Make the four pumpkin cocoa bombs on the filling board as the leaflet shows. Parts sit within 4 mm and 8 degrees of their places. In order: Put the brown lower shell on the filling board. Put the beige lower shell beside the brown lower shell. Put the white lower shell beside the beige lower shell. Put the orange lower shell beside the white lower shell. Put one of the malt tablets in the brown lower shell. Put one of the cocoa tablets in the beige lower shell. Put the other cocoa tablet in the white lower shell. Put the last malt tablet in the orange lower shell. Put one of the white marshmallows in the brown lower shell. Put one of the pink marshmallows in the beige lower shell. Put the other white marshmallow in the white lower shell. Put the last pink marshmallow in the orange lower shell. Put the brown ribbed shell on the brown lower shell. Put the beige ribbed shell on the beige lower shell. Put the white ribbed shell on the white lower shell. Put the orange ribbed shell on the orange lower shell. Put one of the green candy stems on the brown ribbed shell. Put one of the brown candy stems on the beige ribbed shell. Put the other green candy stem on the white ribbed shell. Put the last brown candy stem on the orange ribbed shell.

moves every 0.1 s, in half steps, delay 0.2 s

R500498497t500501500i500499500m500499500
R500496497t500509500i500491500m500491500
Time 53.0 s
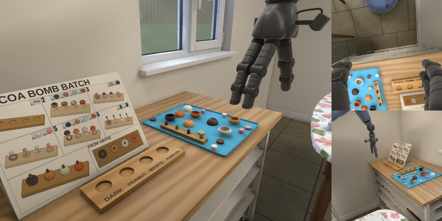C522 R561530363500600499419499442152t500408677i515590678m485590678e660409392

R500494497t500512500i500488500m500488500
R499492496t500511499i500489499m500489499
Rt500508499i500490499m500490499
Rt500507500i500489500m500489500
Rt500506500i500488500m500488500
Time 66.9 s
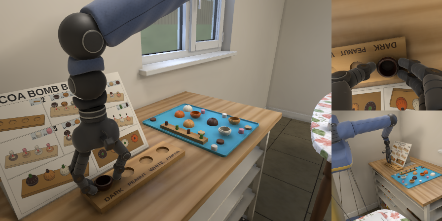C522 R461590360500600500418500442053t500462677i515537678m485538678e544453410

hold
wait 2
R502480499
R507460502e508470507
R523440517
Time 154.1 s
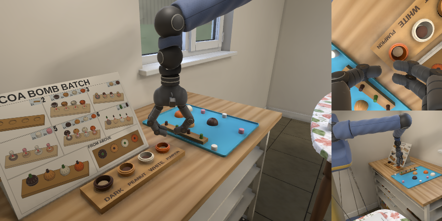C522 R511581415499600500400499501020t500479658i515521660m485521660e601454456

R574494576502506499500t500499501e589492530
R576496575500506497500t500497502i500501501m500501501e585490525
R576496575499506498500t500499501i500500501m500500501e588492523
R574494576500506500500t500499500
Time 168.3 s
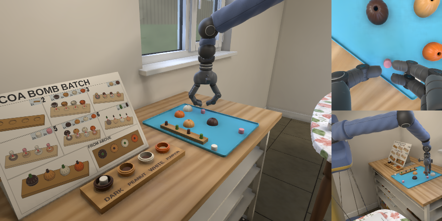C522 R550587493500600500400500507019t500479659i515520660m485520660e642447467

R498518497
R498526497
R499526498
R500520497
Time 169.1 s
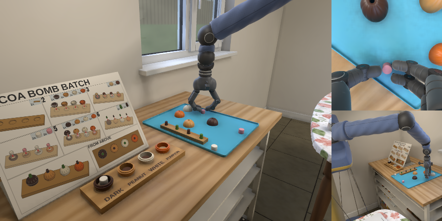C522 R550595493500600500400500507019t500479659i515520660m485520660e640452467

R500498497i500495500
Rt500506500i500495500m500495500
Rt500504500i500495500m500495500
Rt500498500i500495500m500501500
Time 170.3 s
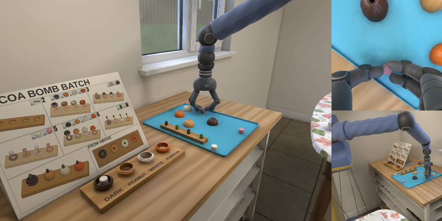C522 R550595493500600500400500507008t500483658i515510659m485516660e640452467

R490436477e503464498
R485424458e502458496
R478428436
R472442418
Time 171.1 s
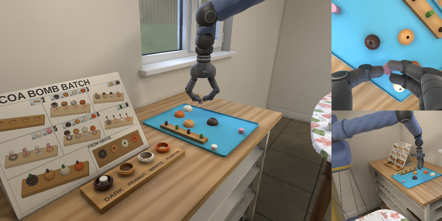C522 R542575470500600501400500507008t500483658i515510659m485516660e639439465

R465496396e454506493
R463498397e454508493
R463498397e454510493
R463498397e446508489
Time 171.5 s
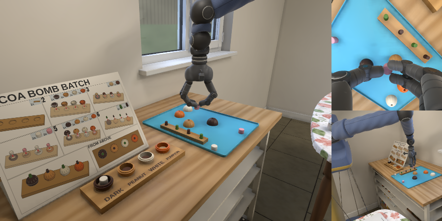C522 R534574448500600501400500507008t500483658i515510659m485516660e629439463

R464498399e445508487
R463496397e439508484
R463496397e439514484
R463498397e438514482
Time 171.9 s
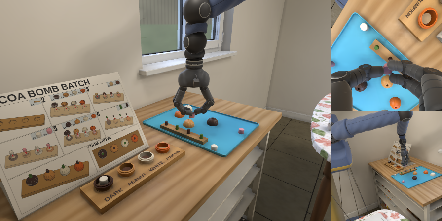C522 R526573426500600501400500507008t500483658i515510659m485516660e617439460

R460500399t500501500e432514477
R457498402e428510472
R451498404e424510468
R446498405e421512463
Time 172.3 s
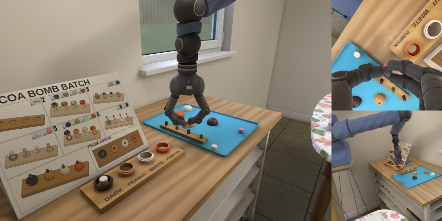C522 R517573403500600501400500507007t500483659i515510659m485516660e601441455

R438498411e421510460
R432498419498500501500e418516453
R422498429e422516452
R412498442i500499500e420516446
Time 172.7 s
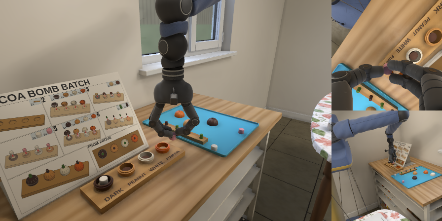C522 R505574386500600500400500507007t500483659i515510659m485516660e583443445

R403498456e424512445
R400502466e429512444
R408510473
R424518478
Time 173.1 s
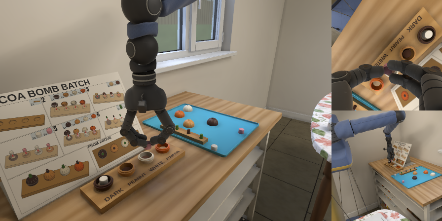C522 R485574377501600499400501507007t500483659i515510659m485516660e566445433

R455524487
R482526494
R499516498
R503504500
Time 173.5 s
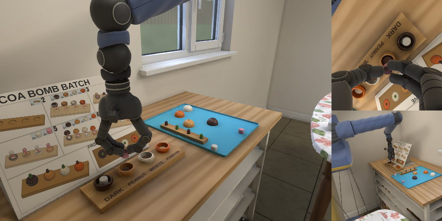C522 R474579374501600499400501507007t500483659i515510659m485516660e558450426

hold
hold
hold
hold
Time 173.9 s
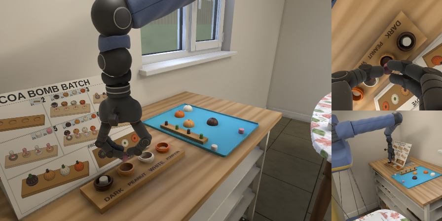C522 R474580374500600500400500507007t500484659i515510659m485516660e558451426

hold
R502500499
hold
Rm500499500
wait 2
R503512498
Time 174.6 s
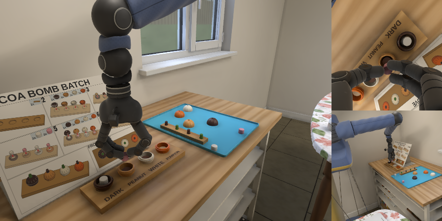C522 R474580374500600499400500507007t500484659i515510659m485516660e558451427

R505526496
R503534498
R500532497e492520493
R500524497
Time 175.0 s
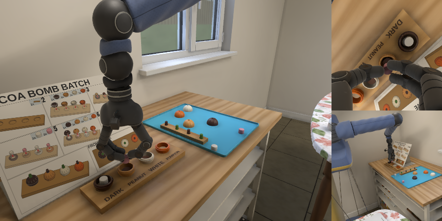C522 R474584374500600499400500507007t500484659i515510659m485516660e558454427

R500516497
hold
Rt500499500i500501500m500501500
Rt500497500i500503500m500503500
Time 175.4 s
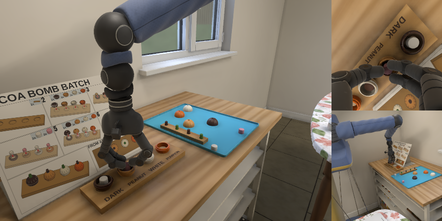C522 R474589374500600499400500507007t500484659i515510659m485516660e557456426

Rt500496500i500504500m500504500
Rt500496500i500509500m500504500
Rm500501500
Ri500506501
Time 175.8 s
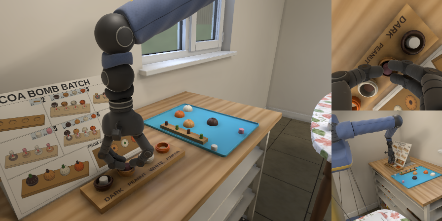C522 R474589374500600499400500507013t500481659i515512659m485519660e557456426

hold
hold
R502482499
R507464502
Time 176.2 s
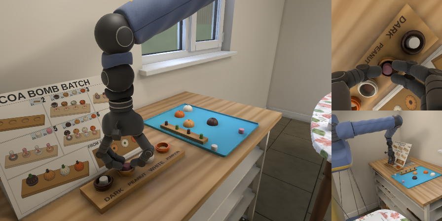C522 R474589374500600499400500507018t500479659i515519660m485519660e557456426

R537458515
R568466528e555472548
R589476540e567478557
R599486542e574486559
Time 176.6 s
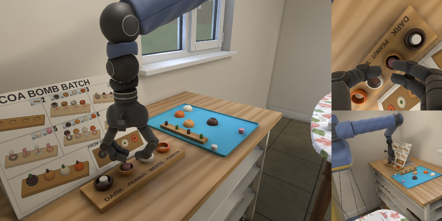C522 R482582377499600500400499507018t500479659i515519660m485519660e564451432

R600490544e582488560
R600498544e584494556
R598496545e583494552
R599498542e582494547
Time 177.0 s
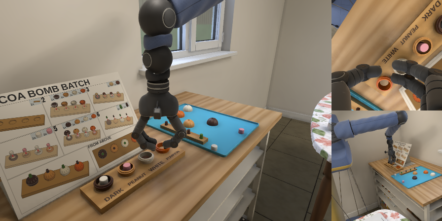C522 R503580387499600500400499507018t500479659i515519660m485519660e582447445

R599500542e584496543
R597502544e592498543
R598504545500500497500e591500538
R596506542e591502536
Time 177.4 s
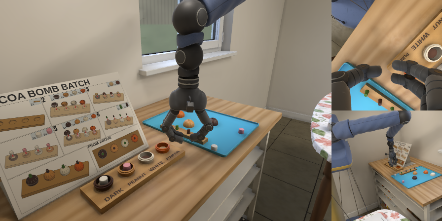C522 R525581397499600500400499507018t500479659i515519660m485519660e601446456

R588512538e587506531
R575520531e575514525
R546526520e544522514
R521526507e519520508
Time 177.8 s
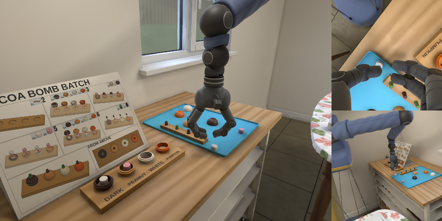C522 R544584406499600500400499507018t500479659i515519660m485519660e620447462

R504518499
hold
hold
hold
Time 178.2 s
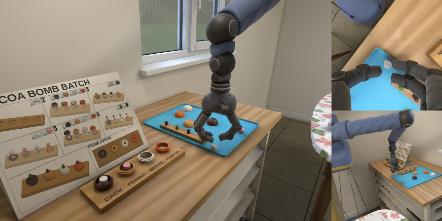C522 R546588407500600500400500507018t500479659i515519660m485519660e621449463

hold
hold
R498496497
hold
hold
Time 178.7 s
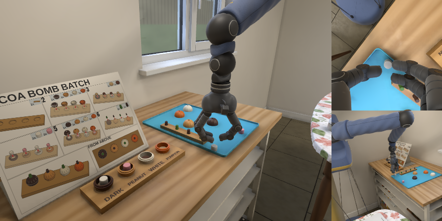C522 R546588407500600500400500507018t500479659i515519660m485519660e621449463

hold
R499508498
R497518500
R498526497
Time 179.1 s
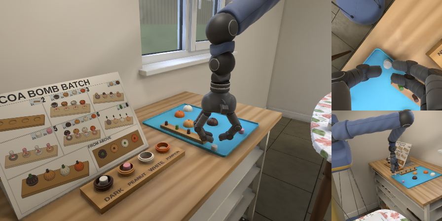C522 R546588407500600500400500507018t500479659i515519660m485519660e621450463

R498526497
R499520498
R499512498
R500504497
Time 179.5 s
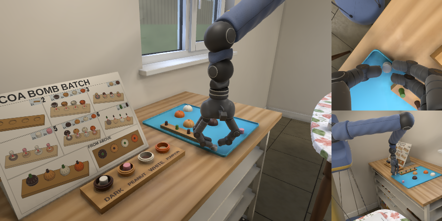C522 R546594407500600500400500507018t500479659i515519660m485519660e620454463

hold
R500498497
Rt500505500i500496500m500496500
Rt500506500i500495500m500495500
Ri500495500m500495500
